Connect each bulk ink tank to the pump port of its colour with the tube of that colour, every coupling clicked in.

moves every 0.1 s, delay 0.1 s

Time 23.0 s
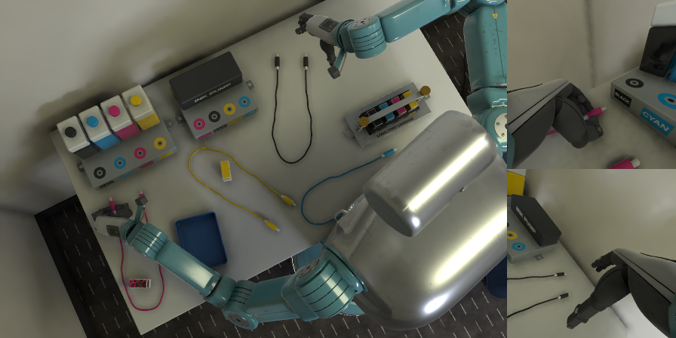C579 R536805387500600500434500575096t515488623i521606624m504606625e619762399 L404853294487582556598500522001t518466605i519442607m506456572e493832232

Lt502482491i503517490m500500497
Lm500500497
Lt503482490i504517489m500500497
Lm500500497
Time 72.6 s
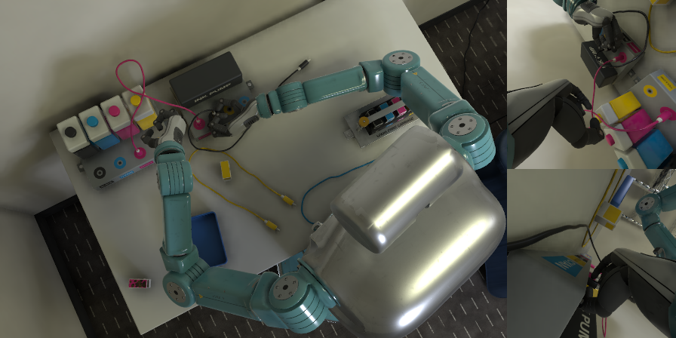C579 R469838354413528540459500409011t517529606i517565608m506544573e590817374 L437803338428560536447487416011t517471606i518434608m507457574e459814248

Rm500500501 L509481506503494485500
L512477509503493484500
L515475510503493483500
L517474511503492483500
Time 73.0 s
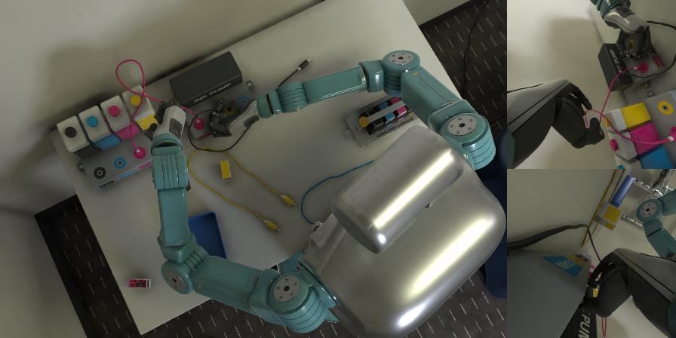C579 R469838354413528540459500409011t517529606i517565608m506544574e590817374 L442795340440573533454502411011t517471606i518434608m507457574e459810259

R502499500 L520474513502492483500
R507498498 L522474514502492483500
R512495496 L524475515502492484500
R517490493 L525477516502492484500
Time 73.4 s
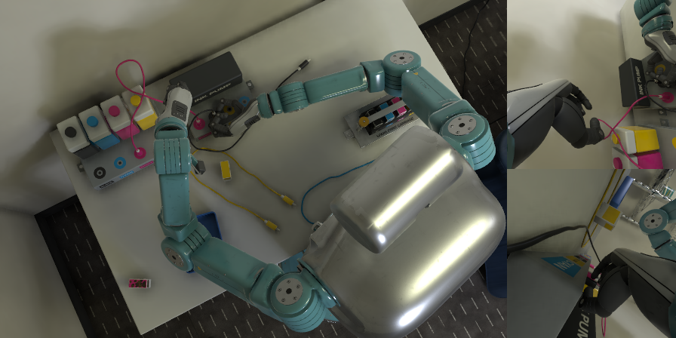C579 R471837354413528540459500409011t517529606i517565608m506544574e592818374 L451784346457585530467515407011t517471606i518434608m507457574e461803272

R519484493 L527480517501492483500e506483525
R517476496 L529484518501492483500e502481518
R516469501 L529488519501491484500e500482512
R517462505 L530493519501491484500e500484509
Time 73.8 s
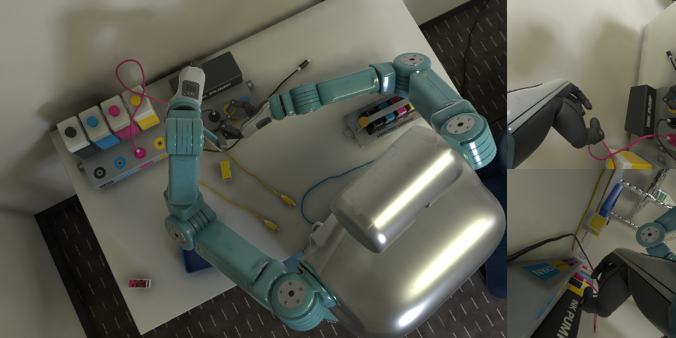C579 R479829352413528540459500409011t517529606i517565608m506544574e599818375 L464776353475593526483523404011t517471606i518434608m507457574e462795281

R520459508 L532498520501491483500e501488508
R522458511 L534504520501490483500e503492508
R523458513 L534511521501490484500e503496506
R524458515e519469520 L534518521500490484500e502498503
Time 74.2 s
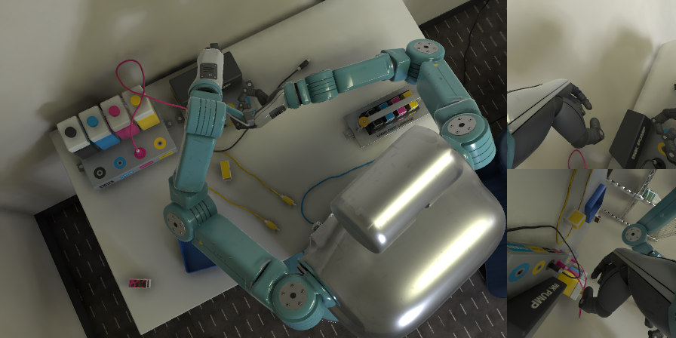C579 R488811355413528540458500409011t517529606i517565608m506544574e605809383 L479777361495597525504525403011t517471606i518434608m507457574e463791284

R525458517e523466519 L534525521500490484500e501500501
R527460518e527465516 L534531521500490484500e504506502
R529463520 L533536520500490485500e512517505
R531467523 L531540518500491486500e518526507
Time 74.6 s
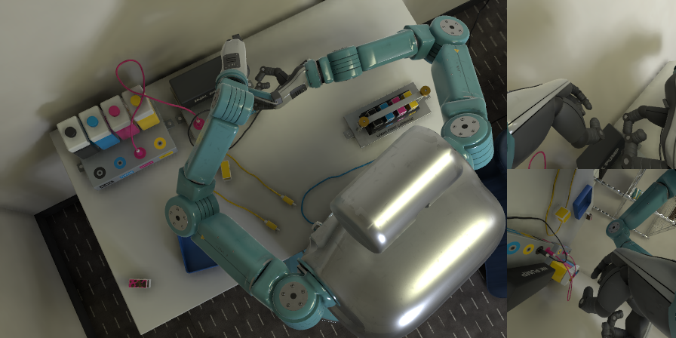C579 R499793362413528540458500409011t517529606i517565608m506544574e617794389 L494788370513596525523521405011t517471606i518434608m507457574e466794286

R533471526 L529542517500491487500
R534477528 L527544516500491488500
R535485529 L526545515500491489500
R535494529 L525546514500492490500
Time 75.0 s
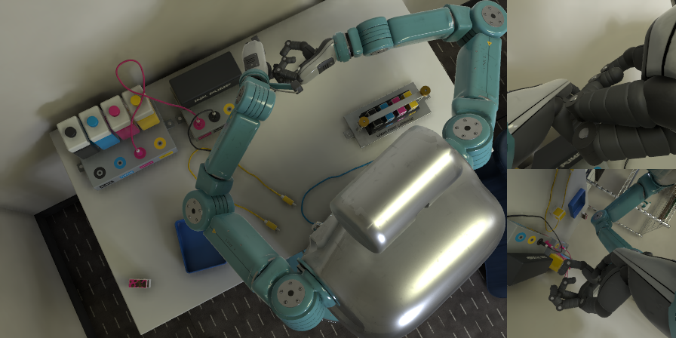C579 R514782374413528540459500409011t517529606i517565608m506544574e635782388 L507806378528592527539515409010t517471606i518434608m507457574e476806287

R533502527 L523546514500492490500
R530506524 L521547513500491490500
R523507519 L519547511500491491500e522523494
R511505510 L518545510501492491500e513514495
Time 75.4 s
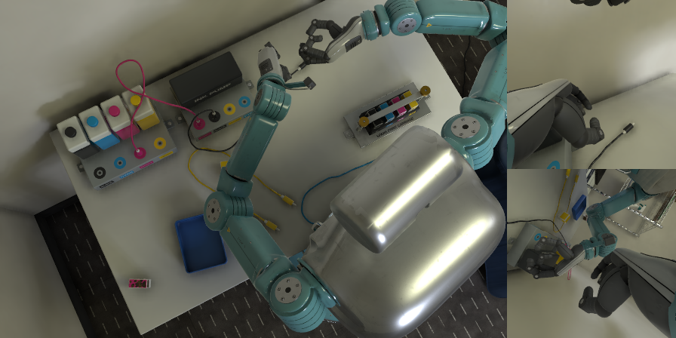C579 R528783385413528540458500409011t517529606i517565608m506544574e649778382 L518826383538587531552507415010t517471606i518434608m507457574e486817286

R502502503 L515541508501492491500e504506496
L510535506500494493500e502504497
L506526504500496496500e504504498
L504516502500498498500e503502499
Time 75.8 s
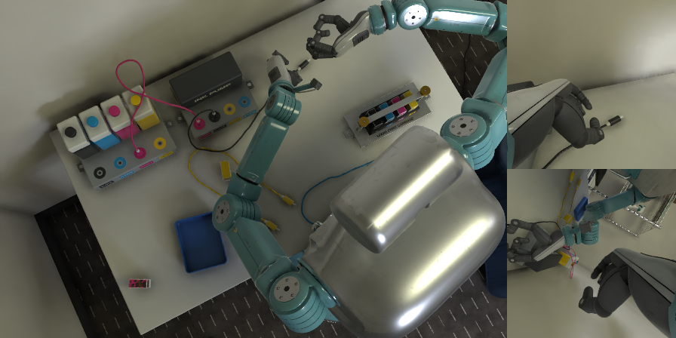C579 R529784386413528540459500409011t517529606i517565608m506544574e650778381 L524843387544583535561501421010t517471606i518434608m507457574e488820285

L502508501500499499500e499499500
L501504501e496497501
R500500500 L500502501e496497501
L500501500e497498500
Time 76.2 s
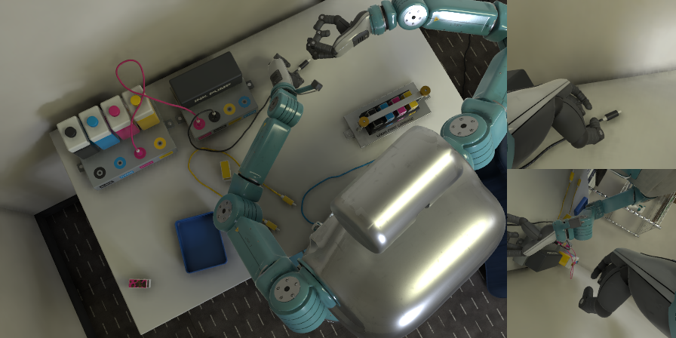C579 R529784386413528540459500409011t517529606i517565608m506544574e650778381 L525846387545582536562500422010t517471606i518434608m507457574e487819285

hold
hold
L506502505500498499500e504496506
L512504510500496499500e507492512
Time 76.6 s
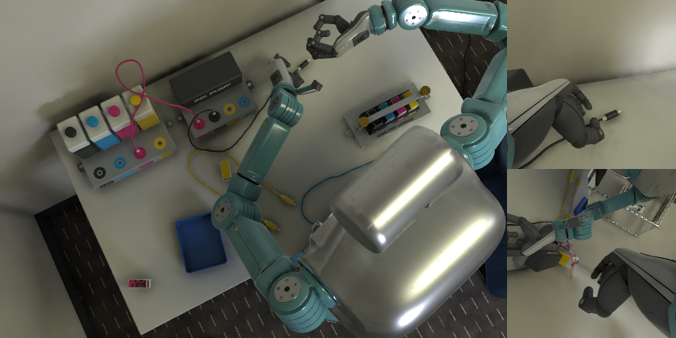C579 R529784386413528540459500409011t517529606i517565608m506544574e650778381 L525847387545582536562500422010t517471606i518434608m507457574e488818286

L515507511500495500500e509491514
L513510510500496500500e508492513
L509510508e507494509
L506511505500499500500e505496506
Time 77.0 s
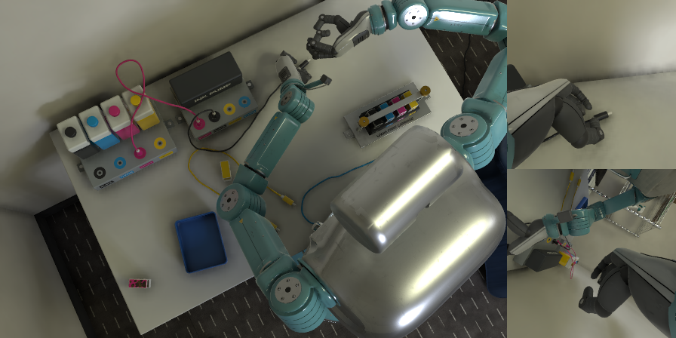C579 R529784386413528540458500409011t517529606i517565608m506544574e650778381 L530850392543582539567500426010t517471606i518434608m507457574e491815291

L504510502e502497504
L501507501e500497502
L500504501e499498501
hold
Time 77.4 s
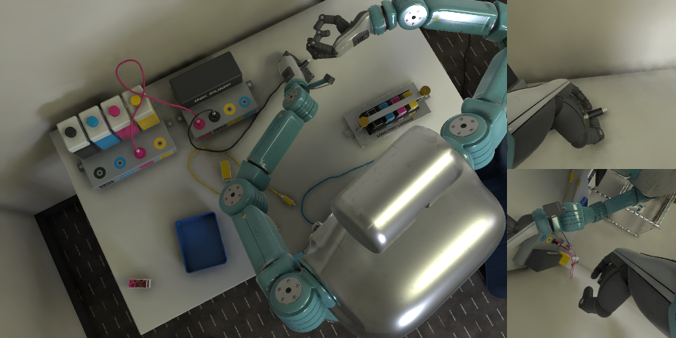C579 R529784386413528540459500409011t517529606i517565608m506544574e650778381 L532854393543582539567500426010t517471606i518434608m507457574e492814292

hold
Li500501500m499499501
hold
Lt500498500i500503500
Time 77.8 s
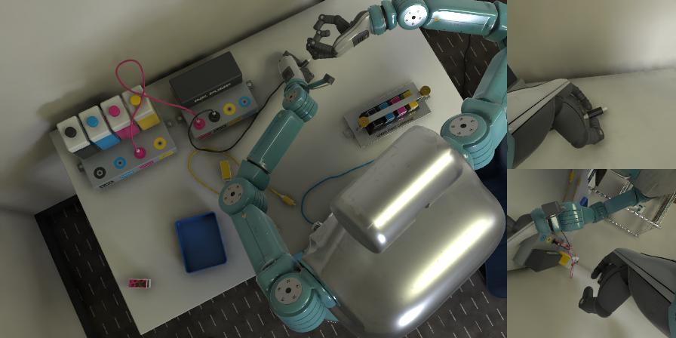C579 R529784386413528540459500409011t517529606i517565608m506544574e650778381 L532854393543582539567500426010t517471606i518435608m506457574e491814292

L500499500t500495500i500505500
L500498500e497496502
Li501505500e497495502
Li501505500
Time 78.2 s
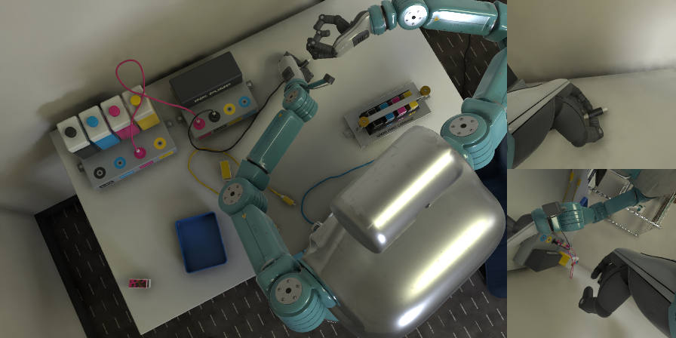C579 R529784386413528540459500409011t517529606i517565608m506544574e650778381 L532853393543582539567500426004t517467606i518439608m506456574e491813293

Lt501499500i501505500
Lt501500499i500503498
Lt501493496i501508495m501500497
Lt502487492i503513491
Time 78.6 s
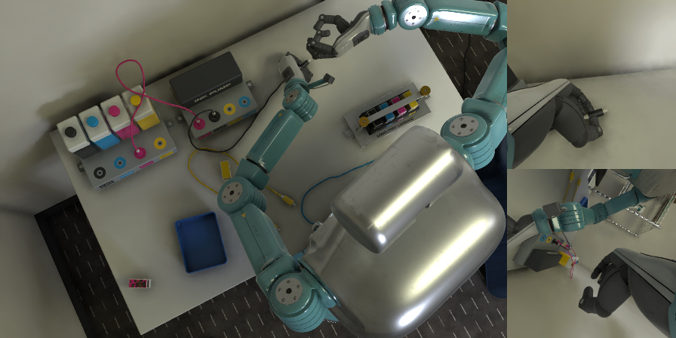C579 R529784386413528540459500409011t517529606i517565608m506544574e650778381 L532853393543582539567500426003t518467606i519442608m506456575e491812293

Lt502485492i503514491m500500497
Li503515491m500500497
Lt500489495i502511494m500500497
Lt500492497i501509496m500500497
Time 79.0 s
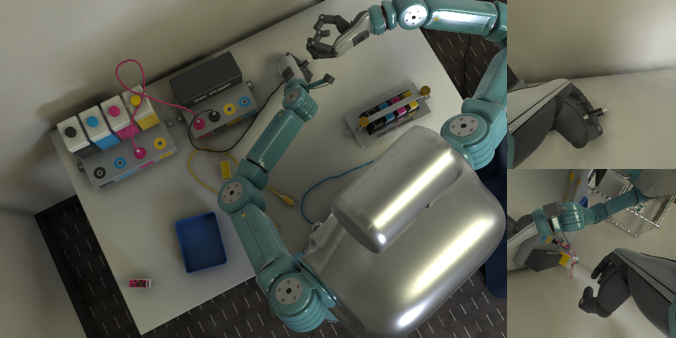C579 R529784386413528540459500409011t517529606i517565608m506544574e650778381 L532853393543582539567500426002t518466606i519442608m506456570e491812293

Lm500500497
Lt501492496i502509495m500500497
hold
Lm500500497
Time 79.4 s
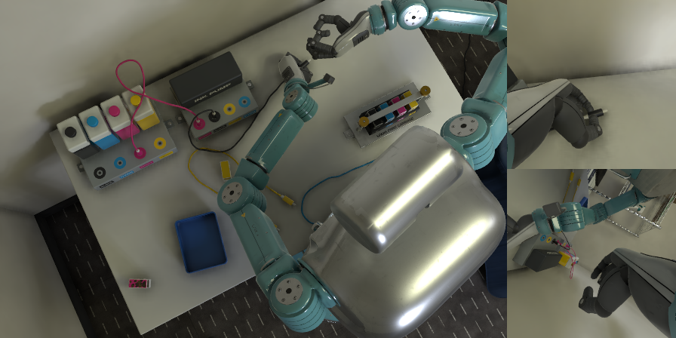C579 R529784386413528540459500409011t517529606i517565608m506544574e650778381 L532853393543582539567500426002t518466606i518443608m506456567e491812293

L499498500
L496485498e487488502
L491470495502500501500m500499498e476477503
L485461491506502504500e469478496
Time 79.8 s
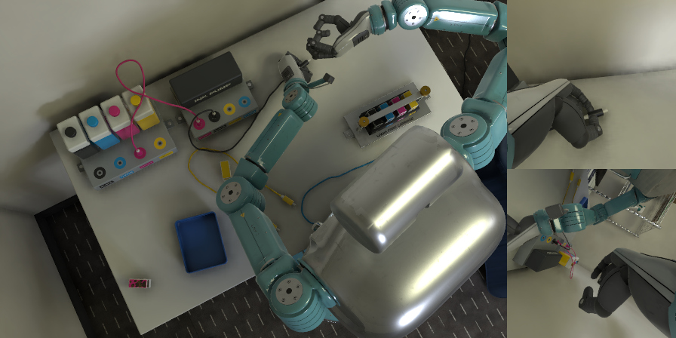C579 R529784386413528540459500409011t517529606i517565608m506544574e650778381 L530849393542582539567501426002t518466606i519443608m506456564e485808294

L481459487510504507500e468485487
L476458484512504510500t501490495i502511494e468487482
L474457483512504511500t501488493i502512492e468486480
L472458482511505512500t501486492i502514491e469484479
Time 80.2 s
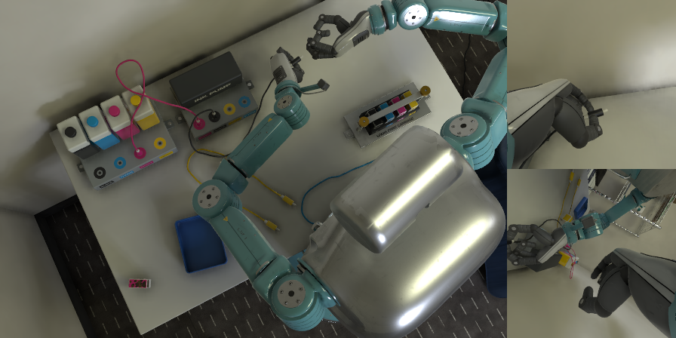C579 R529784386413528540459500409011t517529606i517565608m506544574e650778381 L521831387535579550563520424002t518466606i519443608m506455563e472801287

L470459482510505513500t502484491i502516490e469482477
L469460481510505513500t502482489i501517488e470480475
L468462480509505514500t503481488i502518487e472479472
L466464479508504515500e473477470
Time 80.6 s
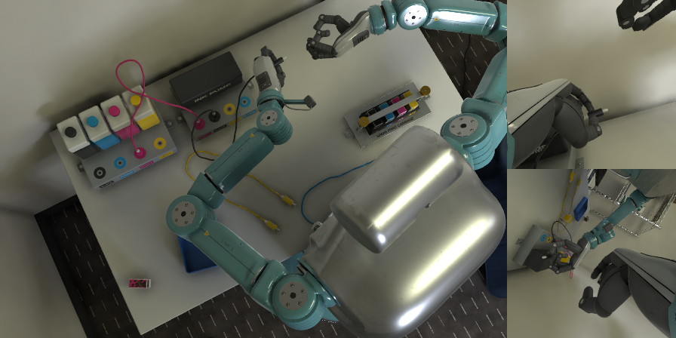C579 R529784386413528540459500409011t517529606i517565608m506544574e650778381 L508813379524577560551542425001t517465606i518443608m506455563e459793276

L465465479508505515500t503483490i504517488e475477467
L464467479507505516500t502487493i503513492m500500499e477477463
L463468478507505516500t501491495i502510494e480476461
L463471477506505517500t501492496i502509495e483477459
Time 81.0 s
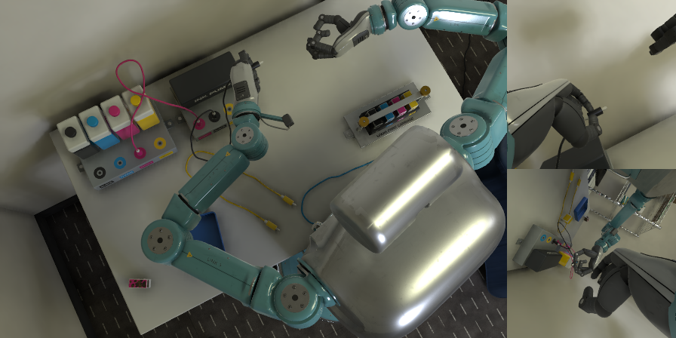C579 R529784386413528540459500409011t517529606i517565608m506544574e650778381 L492798371511573567534561428001t517465606i518443608m506455562e448783261

L462475477505505517500e487479457
L462478477505506518500e491480457
L462481477504506518500
L462484478503505518500
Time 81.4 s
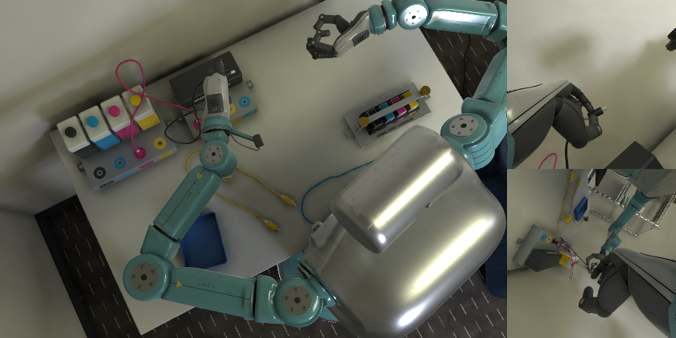C579 R529784386413528540459500409011t517529606i517565608m506544574e650778381 L475787361498568573510573432002t517466606i519443608m506455562e444774242

L461487478502505518500
L462491478501506518500e502482466
L462493478501506517500e503483467
L462497478500506517500
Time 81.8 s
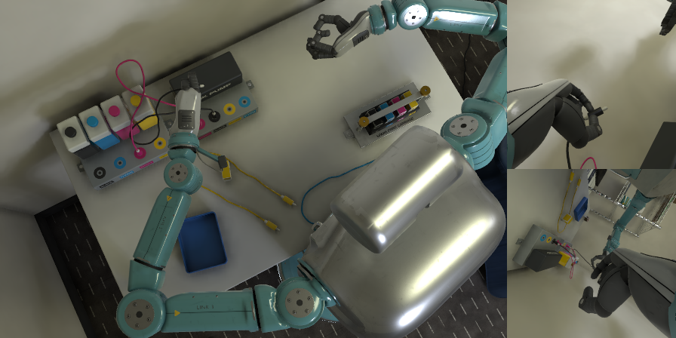C579 R529783386413528540459500409011t517529606i517565608m506544574e650778381 L458782352486564576484574435002t518466606i519443608m506455562e444767227

L462501478499506518500
L462503478499506518500
L463507478499506518500
L463511478498506518500
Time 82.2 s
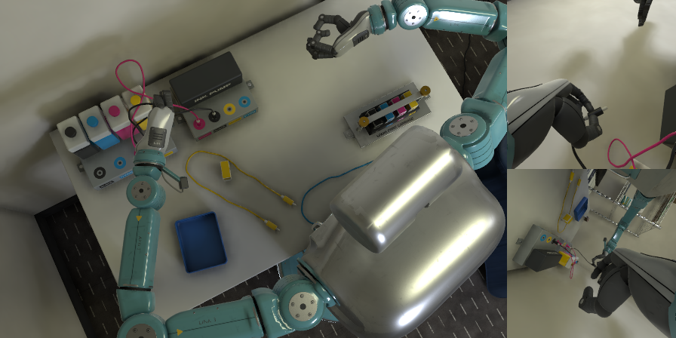C579 R529783386413528540459500409011t517529606i517565608m506544574e650778381 L441782342477559577460566437002t518466606i519443608m506455562e446764218

L463514479496506517500
L464517479495507517500
L464521480495507517500
L464525480495507516500
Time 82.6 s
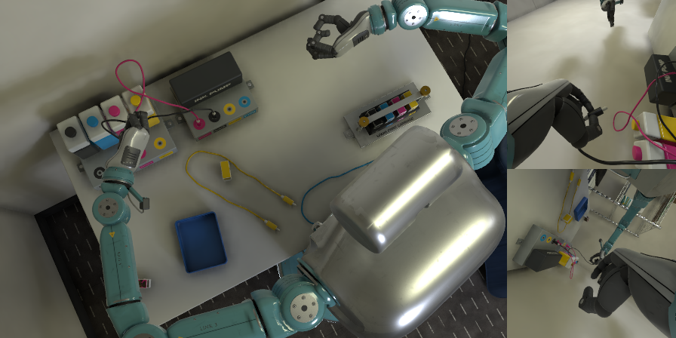C579 R529784386413528540459500409011t517529606i517565608m506544574e650778381 L425789333469556577438550439002t518466606i519443608m506455562e447764216

L465528481494508516500
L467532481493508516500
L469535482492508515500
L471538484492508514500
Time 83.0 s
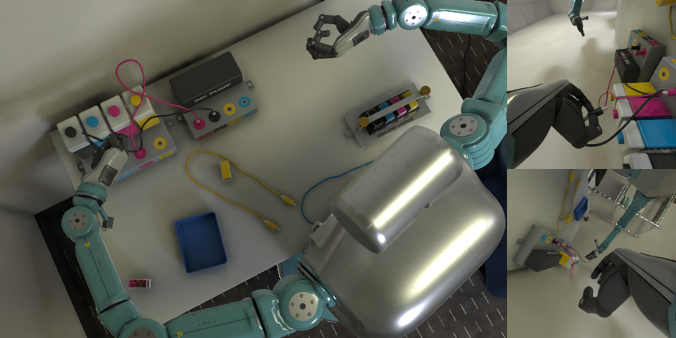C579 R529784386413528540459500409011t517529606i517565608m506544574e650778381 L410801325465555576422528444002t518466606i519443608m506455562e446768220

L474541486492508514500t501491495i502510494m500500501
L478544489492507512500t501492496i502509495
L483543491492506510500
L490537494495503506500i500509494
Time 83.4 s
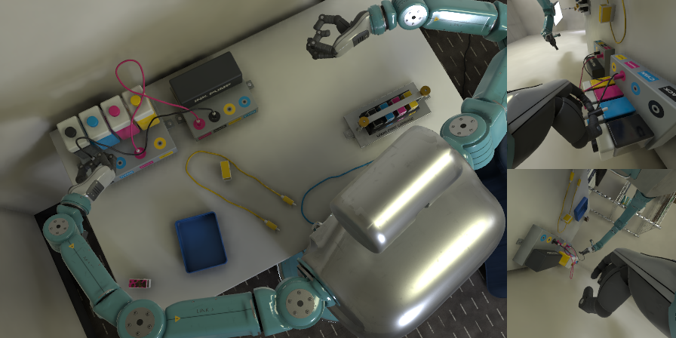C579 R529784386413528540459500409011t517529606i517565608m506544574e650778381 L399819319464556574412506453002t517466606i520443609m506455563e444773230

L495529497498501502500
L497520499
L499512500
L499506500
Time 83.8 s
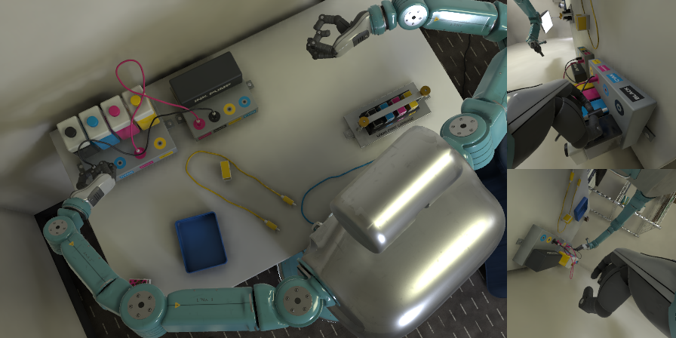C579 R529784386413528540459500409011t517529606i517565608m506544574e650778381 L397831318463557574411501455002t518466606i518443608m506455563e444778233

hold
L500501500
hold
L500500500
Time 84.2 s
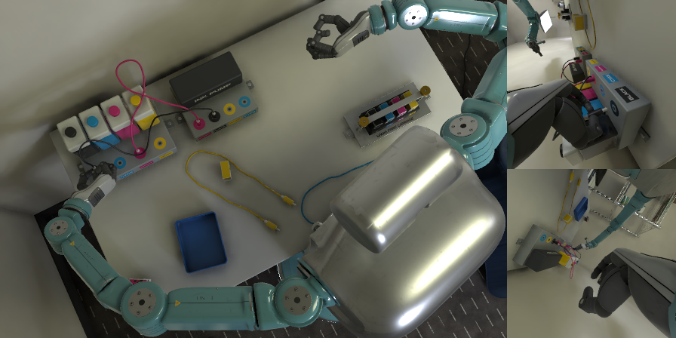C579 R529784386413528540459500409011t517529606i517565608m506544574e650778381 L397832317463557573411501454002t518466606i518443608m506455563e444778233

hold
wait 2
L500500500504500504500
L499501499508500506500
L499505498507500505500
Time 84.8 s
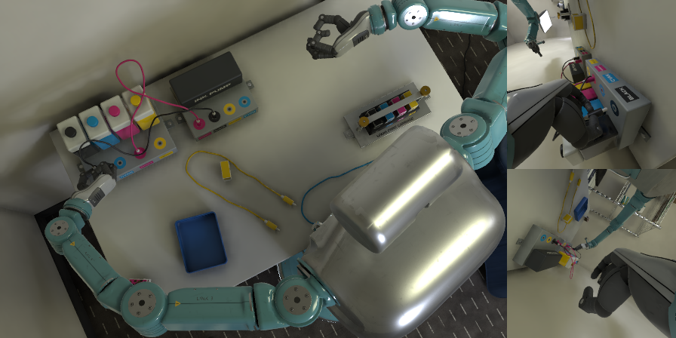C579 R529784386413528540459500409011t517529606i517565608m506544574e650778381 L397832318461553576411500454002t518466606i518443608m506455563e445780231

L500508500
L500507501501500501500
L500506500
L500504499
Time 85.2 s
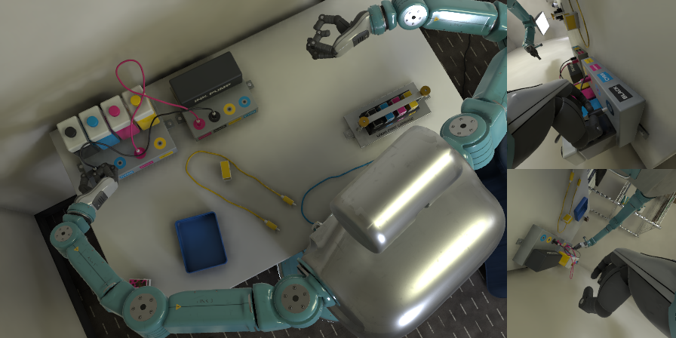C579 R529784386413528540459500409011t517529606i517565608m506544574e650778381 L396834318460548578411499454002t518466606i518443608m506455563e445782231

L500502499
L500502499
L500503498
L500505499t501491495i502510494
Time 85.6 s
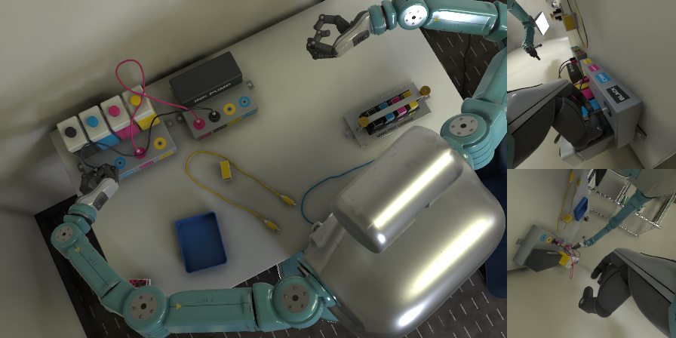C579 R529784386413528540459500409011t517529606i517565608m506544574e650778381 L396835317460548578411499454002t518466606i518443608m506455563e445782231

L500506500t501489494i502512493
Lt502487493i503513492
Lt502485492i503515490
L499505500t503484491i504517489
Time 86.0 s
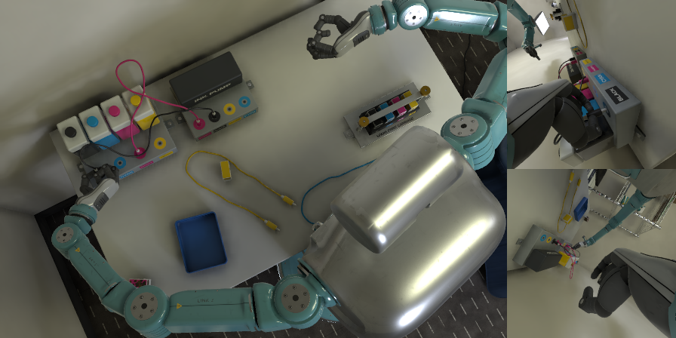C579 R529784386413528540459500409011t517529606i517565608m506544574e650778381 L396835317460547578411499454002t516466606i518443608m506455563e445783232

Lt503482489i504518487
hold
hold
L500500500
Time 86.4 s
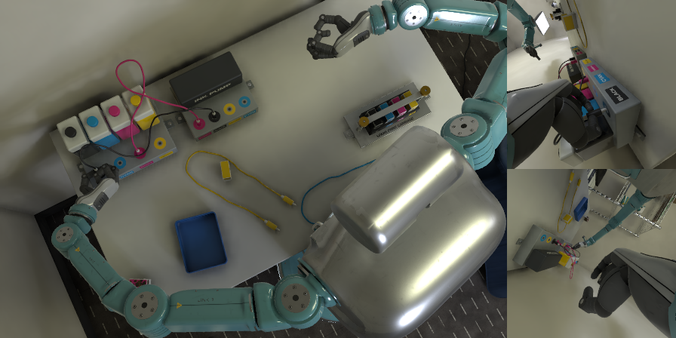C579 R530784386413528540459500409011t517529606i517565608m506544574e650778381 L396835317460547578411500454002t516465606i518442608m506455563e445783232

L500496500
L500493500
L500493500t503486492i503515490m500500499
L500495501t502490495i502512493
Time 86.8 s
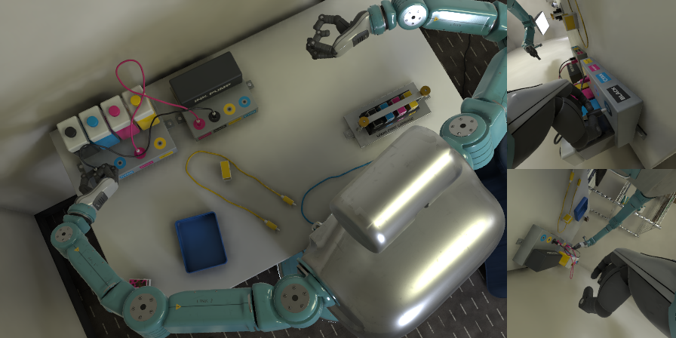C579 R529784386413528540459500409011t517529606i517565608m506544574e650778381 L396834317459548578411499454002t516465606i519443608m506455563e445782231

Lt502493496i502509494
L500499500
hold
hold
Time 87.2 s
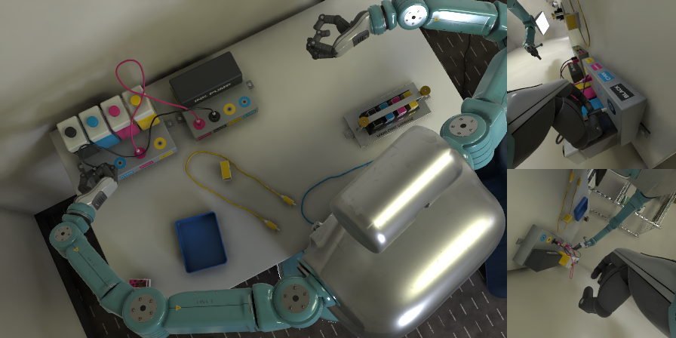C579 R529784386413528540459500409011t517529606i517565608m506544574e650778381 L396833317460548578411499454002t517466606i519443608m506455562e445781231

hold
hold
hold
hold
L500500501501500498500
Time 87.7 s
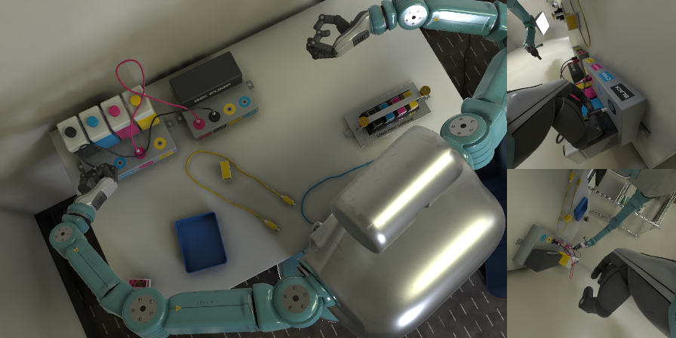C579 R529784386413528540459500409011t517529606i517565608m506544574e650778381 L396833317460548578411499454002t517466606i520443608m506455562e445781231

L500501502503500497500
L500504502
L500506501
L500507500
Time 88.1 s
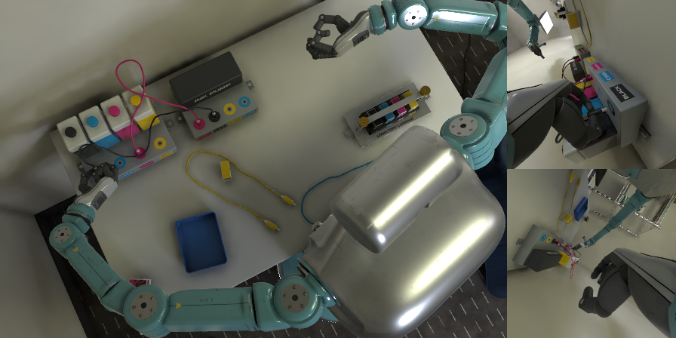C579 R529784386413528540459500409011t517529606i517565608m506544574e650778381 L396834318461547579411503455002t517466606i520443608m506455562e445783232

L499505500
L499503500
L500504499
Lt502490495i501511493m500500501
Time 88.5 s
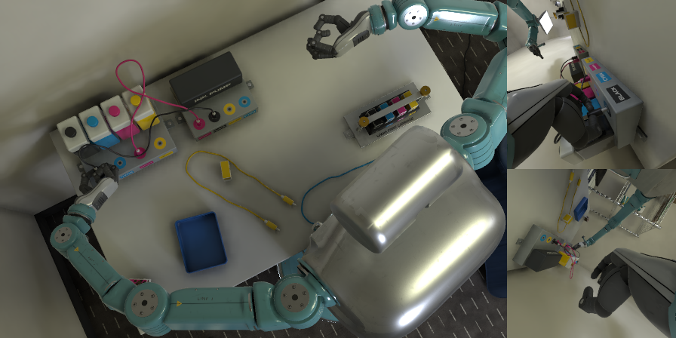C579 R529784386413528540459500409011t517529606i517565608m506544574e650778381 L396835318461547579411503454002t517466606i520442608m506455562e445784233

L500505499t503488494i502513492
L500507500t503487493i502514491
L501508501t503485492i503516490
Lt504483490i504517488
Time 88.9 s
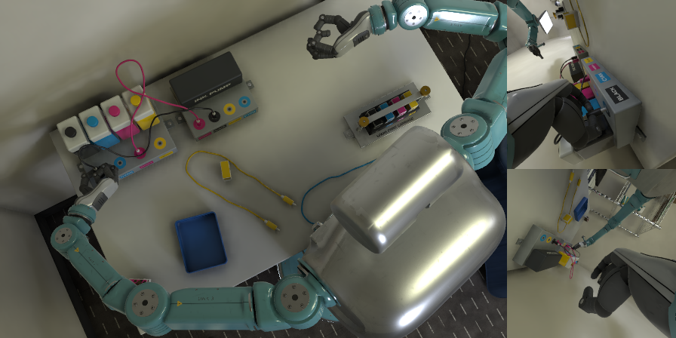C579 R530784386413528540459500409011t517529606i517565608m506544574e650778381 L396836318461546579411503454002t516465606i519442608m506455563e445785233

Lt504482490i503518488
hold
Li504518488
hold
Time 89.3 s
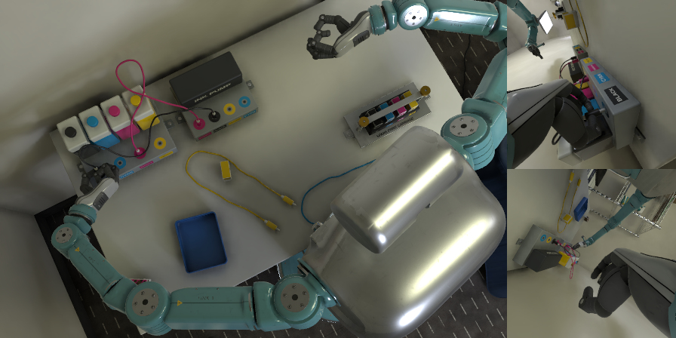C579 R530784386413528540459500409011t517529606i517565608m506544574e650778381 L396836318461546579411503454001t516465606i519443608m506455563e445785233

hold
hold
hold
hold
L500500500
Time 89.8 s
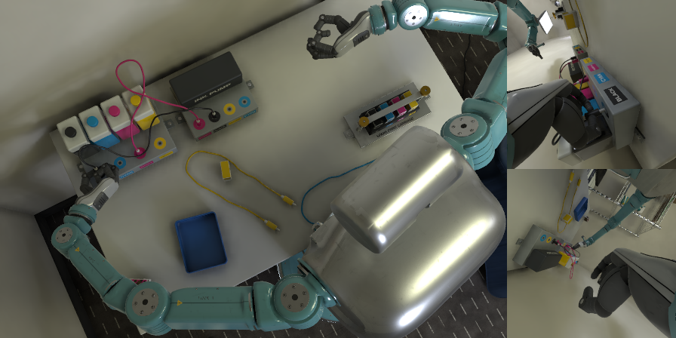C579 R529784386413528540459500409011t517529606i517565608m506544574e650778381 L396836318461546579411503454001t516465606i518443608m506455563e445785233

L500496500
L500494501
L500493500t503486492i503515490m500500499
L500495500t502490495i502511493
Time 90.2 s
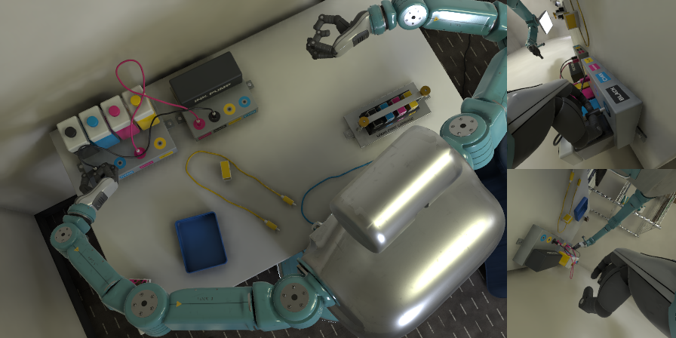C579 R529784386413528540459500409011t517529606i517565608m506544574e650778381 L396834318461547579411503454001t517465606i518443608m506455563e445783232

Lt502493496i502509495
hold
L500499500
hold
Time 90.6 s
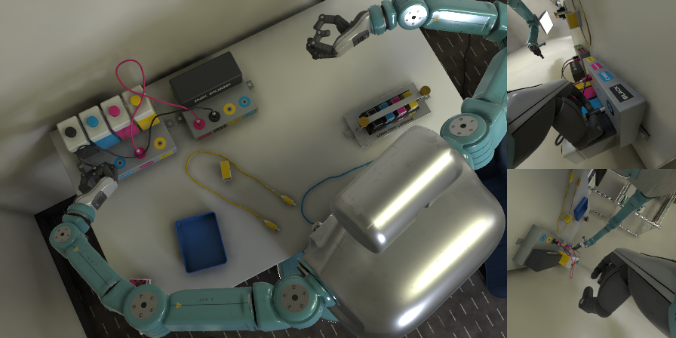C579 R529784386413528540459500409011t517529606i517565608m506544574e650778381 L396833318461547579411503454002t518466606i519443608m506455562e445783232

hold
hold
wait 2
L500501498503500503500
L499501496505500506500
